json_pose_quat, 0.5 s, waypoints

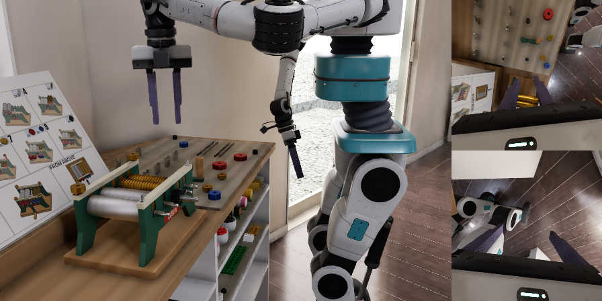R 163 -278 616, -30 14 -94, 4 -99 -16, 128. L 491 332 960, 0 -3 -100, -98 -20 1, 39. Base. Camera 215 1255 1175, 14 -94 -30, -99 -14 -2
{"right": {"position": [0.163, -0.278, 0.616], "rotation": [0.079, -0.985, -0.034, 0.150], "gripper": 0.128}, "left": {"position": [0.491, 0.332, 0.960], "rotation": [0.012, 0.774, -0.633, 0.008], "gripper": 0.039}, "base": [0.000, 0.000, 0.000]}

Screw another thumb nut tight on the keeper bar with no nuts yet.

{"left": {"position": [0.446, 0.276, 0.927], "rotation": [0.018, 0.923, -0.383, 0.005]}}
